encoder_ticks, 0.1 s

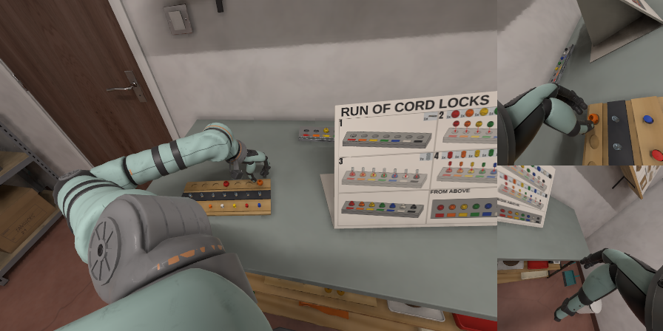R joints 107 83 -68 132 -128 100 -134, 429 -185 278, 0 0 -100, 100 0 0, 81, tips 13 -10 103, 18 89 104, 3 90 105. L joints -42 59 39 130 79 -65 36, 290 489 46, 0 0 -100, -99 -13 0, 21, tips 13 -22 104, 20 -56 106, 6 -56 105. Torso joints 226. Base. Head 62 39. Camera 107 77 515, 26 68 -68, 88 -46 -13
3264,2988,1274,3555,591,3188,519,81,13,-10,103,18,89,104,3,90,105,1570,2725,2495,3525,2946,1306,2452,21,13,-22,104,20,-56,106,6,-56,105,226,0,0,2048,2759,2496

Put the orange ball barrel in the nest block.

3264,2988,1274,3555,591,3188,519,81,13,-10,103,18,89,104,3,90,105,1573,2721,2487,3521,2940,1310,2449,21,13,-22,104,20,-56,106,6,-56,105,226,0,0,2048,2758,2496
